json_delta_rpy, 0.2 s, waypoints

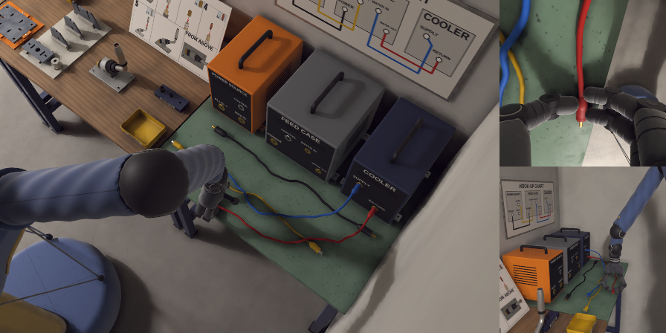R 368 -686 824, 2 10 -99, -97 26 0, 6, tips 0 -17 158, 15 10 160, -15 14 159. Base. Camera -155 -974 2281, 43 13 -90, 28 -96 -1

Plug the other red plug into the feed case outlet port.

{"arm": {"position": {"x": 0.0, "y": 0.0, "z": -0.3}, "grip": 0.00, "thumb": {"thumb_x": 0.0, "thumb_y": 4.0, "thumb_z": -2.0}, "index": {"index_x": 0.0, "index_y": -4.0, "index_z": -2.0}, "middle": {"middle_x": 0.0, "middle_y": -3.0, "middle_z": -1.0}}, "base": {"forward": -0.1, "left": 0.0, "turn_left": 0.0}}
